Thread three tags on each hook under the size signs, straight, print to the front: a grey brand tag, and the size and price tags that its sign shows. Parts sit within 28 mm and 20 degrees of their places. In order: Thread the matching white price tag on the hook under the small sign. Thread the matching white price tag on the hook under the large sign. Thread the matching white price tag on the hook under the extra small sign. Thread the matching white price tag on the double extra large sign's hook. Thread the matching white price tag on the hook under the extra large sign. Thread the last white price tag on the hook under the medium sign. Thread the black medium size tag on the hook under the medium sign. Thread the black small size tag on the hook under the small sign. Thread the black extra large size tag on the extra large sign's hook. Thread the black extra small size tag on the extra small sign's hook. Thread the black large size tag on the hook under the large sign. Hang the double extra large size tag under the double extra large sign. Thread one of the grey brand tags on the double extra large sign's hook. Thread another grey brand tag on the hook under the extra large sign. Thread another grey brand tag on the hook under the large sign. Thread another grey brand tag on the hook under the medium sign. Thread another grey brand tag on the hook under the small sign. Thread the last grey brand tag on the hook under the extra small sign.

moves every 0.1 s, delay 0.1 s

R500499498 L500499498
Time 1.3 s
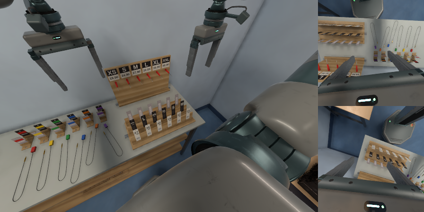C549 R546566365500600500420500440128e620493322 L426564338500600500420500440128e379508267

B496502497
B487508491
B474516482
B462523474
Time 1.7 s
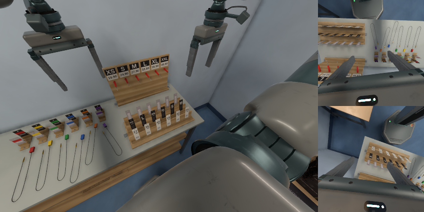C549 R546567364500600499420499440128e620493319 L426564337500600499420500440128e380507264

B454529469
B450531467
B450531466
B455528469
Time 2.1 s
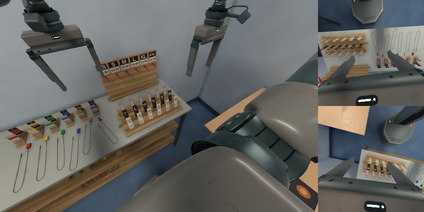C549 R546566365500600500420500440128e619493323 L426563338500600500420500440128e379508268

B463524474
B474516481
B486508490
hold
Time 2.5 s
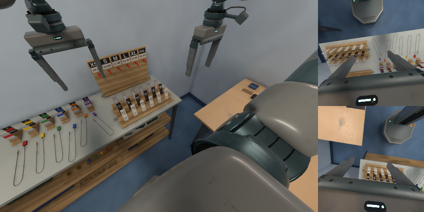C548 R546566366500600500420500440128e619494325 L426563339500600500420500440128e380508270

hold
hold
hold
hold
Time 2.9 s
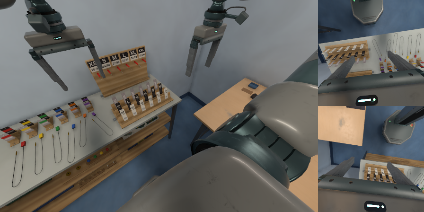C549 R546567365500600499420500440128e620493321 L426564338500600499420500440128e380508266

hold
hold
hold
hold
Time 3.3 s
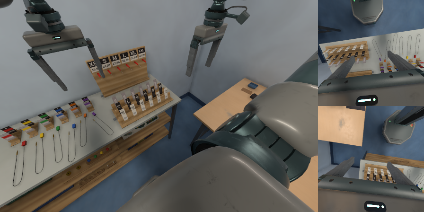C549 R546566366500600500420500440128e619493322 L426564338500600500420500440128e380508268

hold
hold
hold
R500499499
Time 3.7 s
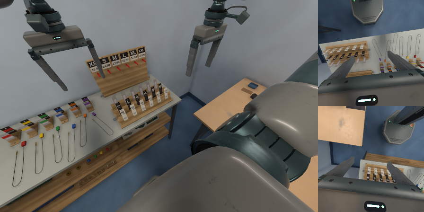C549 R546566365500600500420500440128e620493322 L426564338500600500420500440128e380508267

R502502501501501500500
R505505505502502501500
R510510508503504502500
R513515512504505503500
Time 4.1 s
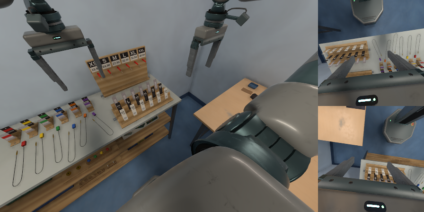C549 R548568367499600501419500442128e621496322 L426564338500600500420500440128e380508267

R516520516505506504500
R517526519505507504500
R517531522506508504500e518534502
R514535523507508504500e518539504
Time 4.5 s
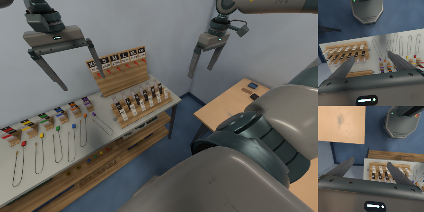C549 R553576374494600507414499448128e628505321 L426564338500600500420500440128e379508267

R511539524507507505500e517544506
R505541523507506505500e514547509
R500542522507504505500e511548511
R494542521507503505500e507549514
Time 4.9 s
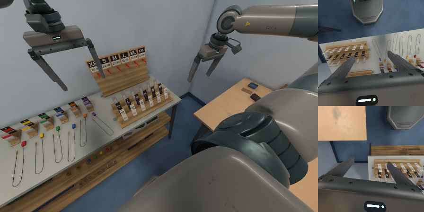C549 R556588381490598514411497454128e632516322 L426564338500600500420500440128e379508267

R488540520507502505500e503547516
R483537518507501504500e499544518
R479533516507500504500e496539518
R477528513507499503500e494534518
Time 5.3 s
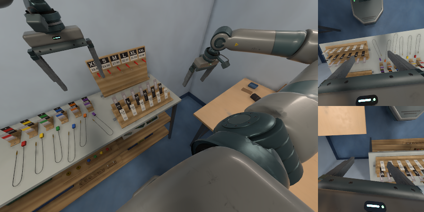C549 R551603389484596522410495456128e634534328 L426564338500600500420500440128e379508267

R477523511506498503500e494530516
R479518508505498502500
R483513506504498502500
R487508504
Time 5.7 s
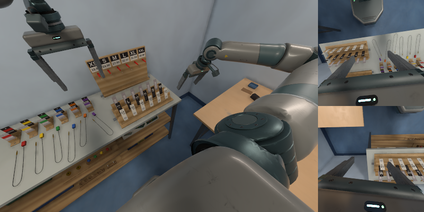C549 R545610392481594527411495454128e632541332 L426564338500600500420500440128e379508267

R493504501502499501500
hold
R499499499
hold
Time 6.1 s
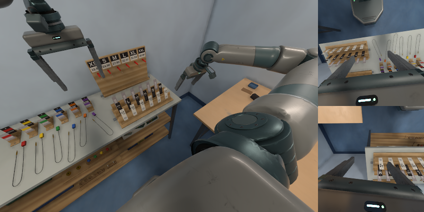C549 R542612393480594529412495453128e631543334 L426564338500600500420500440128e379508267

hold
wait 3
R500498497
R500497497
hold
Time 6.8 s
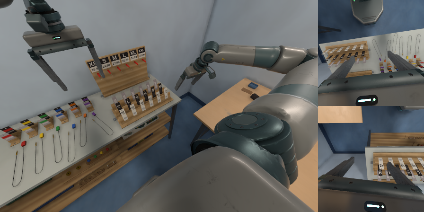C549 R542612393479594529412495453128e631543334 L426564338500600500420500440128e379508267

hold
hold
R494500500501499500490 L496500489
R487502501503498501473 L492500478
R479505503504496501500 L487499464
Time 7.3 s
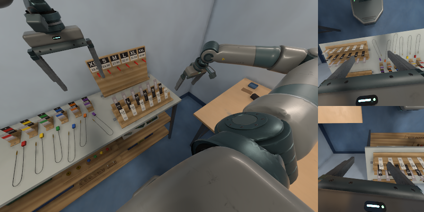C549 R541612393479593529412495452111e630544334 L425564336500600500420500440128e377508265

R473507504506495502478 L484499454
R467508506507495502500 L481499446
R463509507508494503483 L480499441e469499456
R463510508507494503500 L479499440e470500453
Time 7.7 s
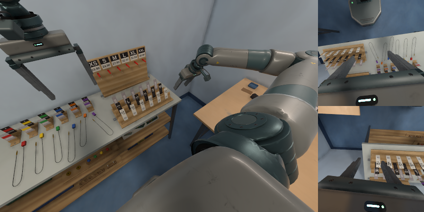C549 R532615395476591534415497447065e626550340 L420564322500600500420500440128e367508252

R466509507507495502489 L479499441e472501452
R472508506506496502500 L481499446e476503457
R477506504505496501495 L484499453e481503463
R483504503504497501500 L488499465
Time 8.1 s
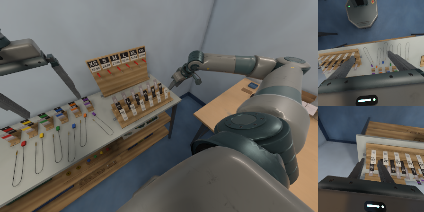C549 R521618398471587539418499442046e621558345 L414564303500600501420500440128e359508237

R488502502503498501500 L492499475
R493501501 L496499486
L498499493
hold
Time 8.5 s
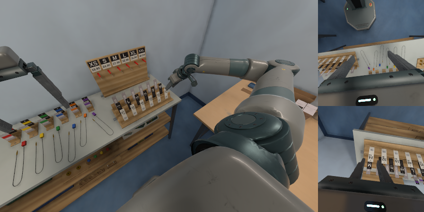C549 R518619399469586541420500440046e620560347 L411564296500600500420500440128e357509232

hold
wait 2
L499499497
hold
hold
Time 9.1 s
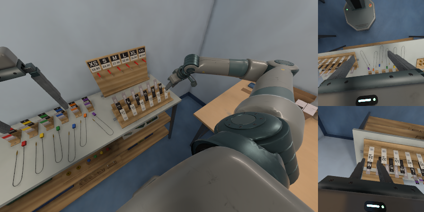C549 R517619399469586541420500440046e619560347 L411564295500600500420500440128e356509231

L500499497
hold
L500499498
hold
R500500499500500500497
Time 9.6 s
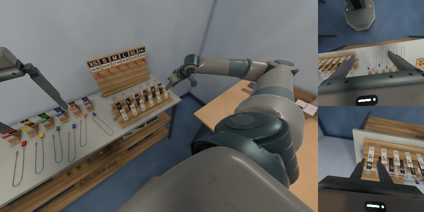C549 R517619399469586541420500440046e619560347 L411564295500600500420500440128e356509231

R497507502
R495515506
R492523510
R491527512501500500496e487516509
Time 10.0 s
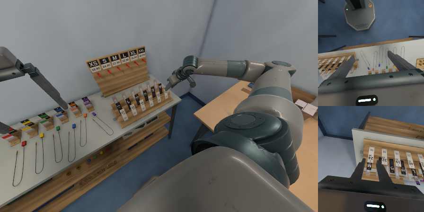C549 R516624401469586541420500440043e618562348 L411564295500600500420500440128e356509231

R491527512e487515509
R491525510
R493518508
R495513505
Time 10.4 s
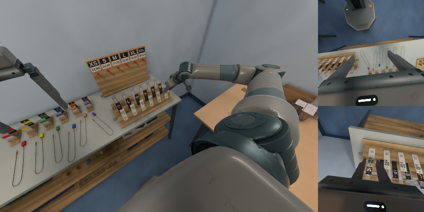C549 R513632405469586541420500440039e614567350 L411564295500600500420500440128e356509231

hold
R499502500
hold
R500499499500500500486
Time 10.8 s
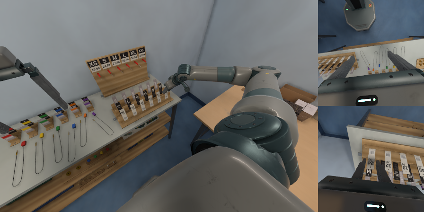C549 R512634406469586541420500440039e613568351 L411563295500600500420500440128e356509231

hold
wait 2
R500497499500500500497
R498487501
R496474504
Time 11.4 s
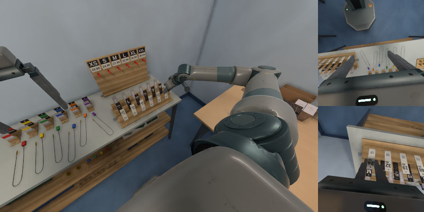C549 R512634406469586541420500440028e613568351 L411564295500600500420500440128e356509231

R493458507
R492447509
R490438511
R487436510
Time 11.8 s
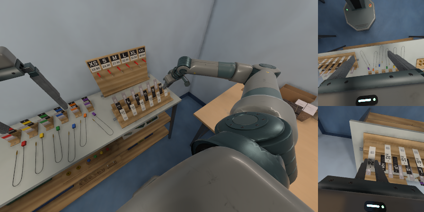C549 R510621409469586541420500440028e611565353 L411564295500600500420500440128e356509231

R474443506502500501500
R459455500503500501500
R445473494504500502500
R436486490505500503500
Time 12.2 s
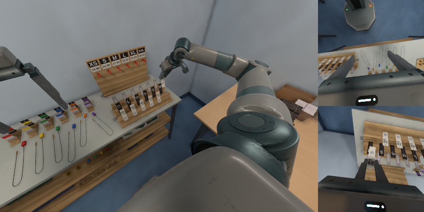C549 R501603411468585543420500440028e599567361 L411563295500600500420500440128e356509231

R432496486505500504500
R431499485505500504500
R431500484506500504500
R431500484506500504500
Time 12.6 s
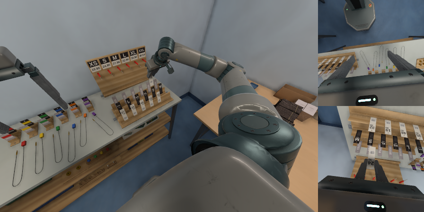C549 R479602407465581547420500440028e580574369 L411564295500600500420500440128e357508231

R431501484506500504500
R431500484505500504500
R431500484505500504500
R432500485505500504500
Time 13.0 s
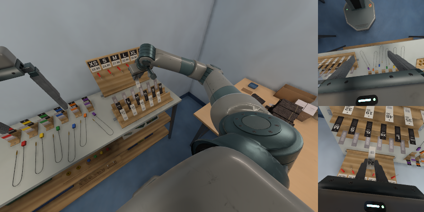C549 R456602402462577552420500441028e558579372 L411564295500600500420500440128e357508231

R433504489505500504500
R436509495505500504500
R447516505
R459521514503499502500
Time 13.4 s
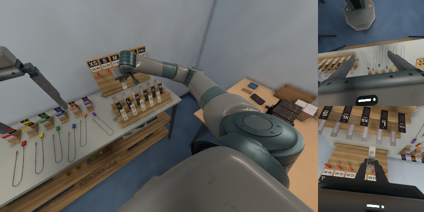C549 R434604399459572556419500441028e539582372 L411564295500600500420500440128e357508231

R474520517
R485516515
R494509509
hold
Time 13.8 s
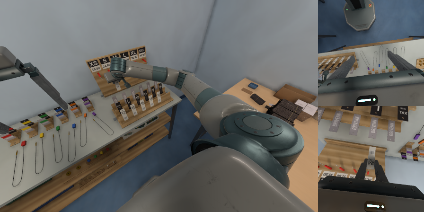C549 R424611404458571557420501440028e535585371 L411564295500600500420500440128e357508231

hold
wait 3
R501499500
hold
R501499500
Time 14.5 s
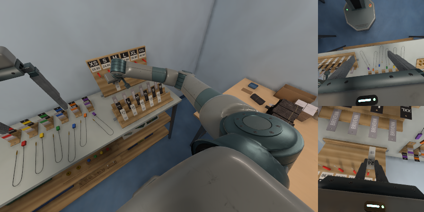C549 R424611405458571557420500440028e535585371 L411564295500600500420500440128e357508231

hold
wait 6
R497498505
R494496510
R490496515
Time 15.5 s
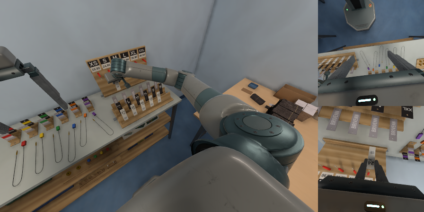C549 R423611407458571557420500440028e534584371 L411563295500600500420500440128e357508231

R489497515
R489499514
R491498512
R494498509
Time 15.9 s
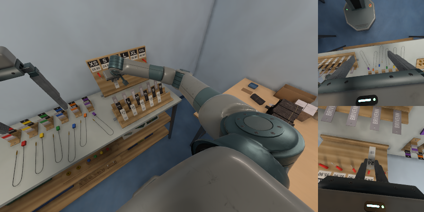C549 R419611412458571557420501440028e530583371 L411564295500600500420500440128e357508231

R496498505
R498499502
hold
hold
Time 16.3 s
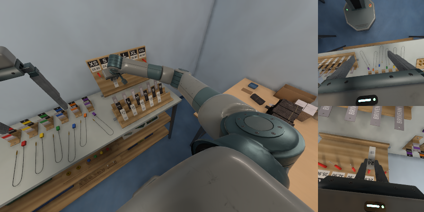C549 R418611413458571557420500440028e529582371 L411564295500600500420500440128e357508231

hold
R497499506
R493499512e488500498
R490499515e485500497
R490499514
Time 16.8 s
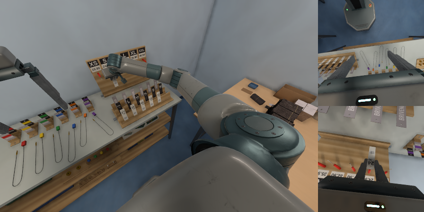C549 R416611416458571556420500440028e527582370 L411564295500600500420500440128e357508231

R492499511
R494499508
R497499505
R498499502500500500512
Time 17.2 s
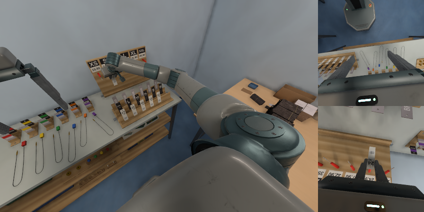C549 R414611420458571557420500440028e524582370 L411564295500600500420500440128e357509231

hold
R500499500
hold
R502498498
R508498489
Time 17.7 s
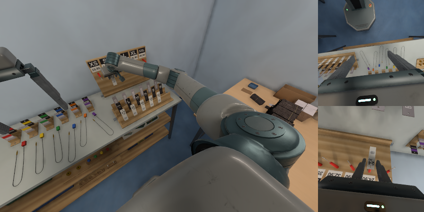C549 R413611420458571557420500440040e524582370 L411564295500600500420500440128e357509231

R515499479500500501505
R525499466
R534499458500501500500
R544501456499500499500e536511501
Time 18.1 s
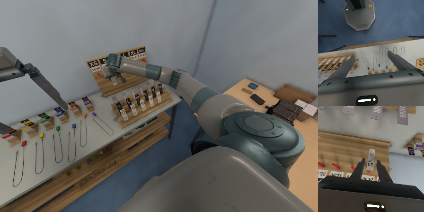C549 R419611413457571557420500440045e532584371 L411564295500600500420500440128e357509231

R553503461498500498500
R561508472496500497500
R566509481495500497500
R569512486494500496500
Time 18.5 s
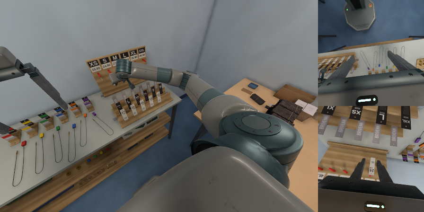C549 R436612401459572555420500440045e548586371 L411564295500600500420500440128e357508231

R570512487494500496500
R571512488494500495500
R570511488494501495500
R570511488494501495500
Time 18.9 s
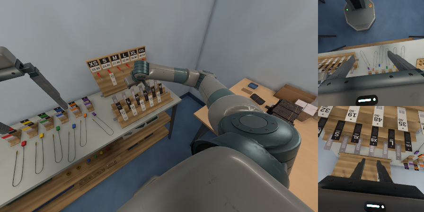C549 R459617397462577551420500440045e569584369 L411564295500600500420500440128e357508231

R570511488495500496500
R570511488495500496500
R569511488495500496500
R563509489495500496500
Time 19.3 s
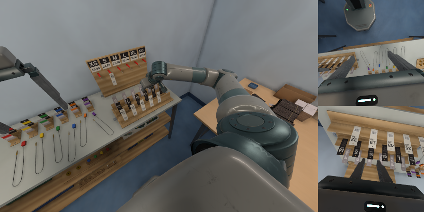C549 R482621394466582546420500440045e592578363 L411564295500600500420500440128e357509231

R554508490495500497500
R541506492496500497500
R528504494
R516502496
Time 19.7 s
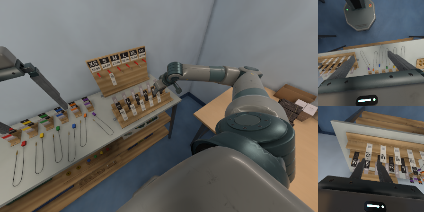C549 R498623391468585542420500441045e604572357 L411564295500600500420500440128e356509231

hold
hold
hold
hold
hold
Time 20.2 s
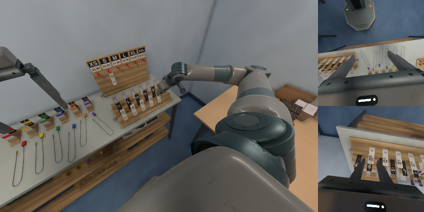C549 R502624391469586541420500440045e607570355 L411564295500600500420500440128e356509231

hold
R499499498
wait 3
R496507503500500500497
R493515507500500500495
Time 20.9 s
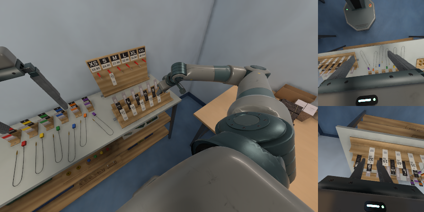C549 R502625391469586541420500440043e607570356 L411564295500600500420500440128e357509231

R491522510
R491524511
R493520509
R495513506
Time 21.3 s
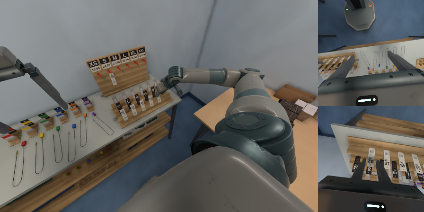C549 R499632394469586541420500440040e604575356 L411564295500600500420500440128e357509231

R498506503
hold
R499500499
R499499499500500500485
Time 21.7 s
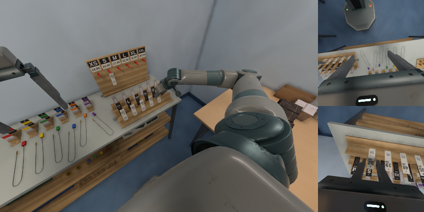C549 R498634396469586541420500440040e603576357 L411564295500600500420500440128e357509231

hold
hold
R500499499
R500497499500500500497
R499488501
